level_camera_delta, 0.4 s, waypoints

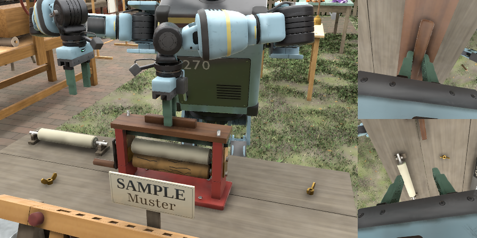R -288 320 992, 0 100 0, -32 0 -95, 62. L -28 370 860, 0 100 0, 32 0 95, 20. Base. Camera 581, -1 39 92, 100 1 0

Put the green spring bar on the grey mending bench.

R560480470 L510420490500481500480 B500500500
